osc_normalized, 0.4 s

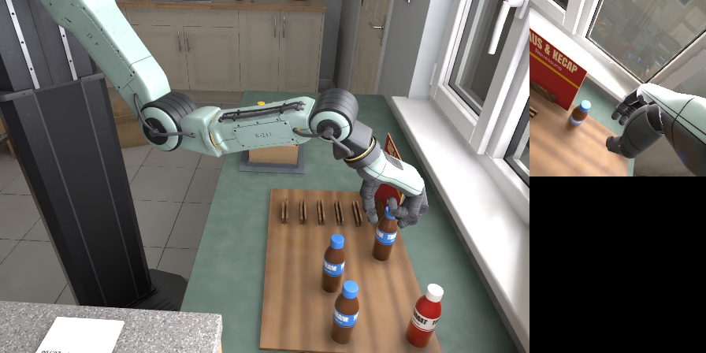R 695 323 982, 3 3 -100, 72 69 5, 35, tips 19 29 149, 31 84 150, 8 83 150, -13 49 80. Base. Camera 944 -266 1467, -59 58 -55, 70 72 1

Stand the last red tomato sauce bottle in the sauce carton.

[0.530, -0.232, 0.007, 0.001, 0.004, -0.162, 0.39, 0.000, 0.000, 0.000, 0.000, 0.000, 0.000, 0.000, 0.000, 0.000, 0.000, 0.000, 0.000, 0.000, 0.000, 0.000]
